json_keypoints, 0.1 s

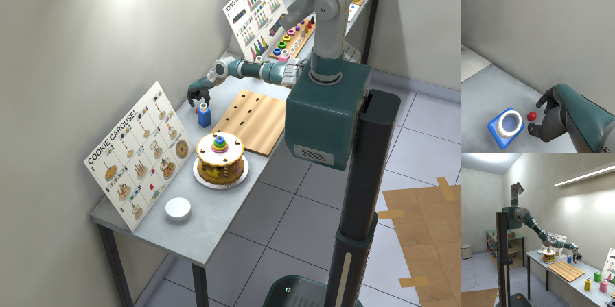R 622 -394 37, 1 13 -99, 100 -5 0, 22, tips 15 21 125, 15 72 125, 7 43 74, -10 40 66, -22 39 60. Base. Camera -202 1114 1530, 29 -63 -72, -92 -40 -2
{"arm": {"points": [621.2, -409.8, 155.9, 601.0, -393.0, 37.0, 642.8, -395.1, 36.9], "thumb": [15.0, 21.1, 124.6], "index": [14.9, 72.5, 125.3], "middle": [6.6, 43.4, 73.9], "ring": [-10.1, 40.2, 66.2], "little": [-21.5, 39.4, 59.9]}, "base": [0.0, 0.0, 0.000]}

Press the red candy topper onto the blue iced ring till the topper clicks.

{"arm": {"points": [622.0, -409.9, 150.7, 601.7, -393.1, 31.7, 643.7, -395.3, 31.7], "thumb": [15.1, 20.8, 124.6], "index": [15.5, 72.4, 125.8], "middle": [6.6, 43.4, 74.0], "ring": [-9.7, 40.3, 66.4], "little": [-21.3, 39.4, 60.0]}}
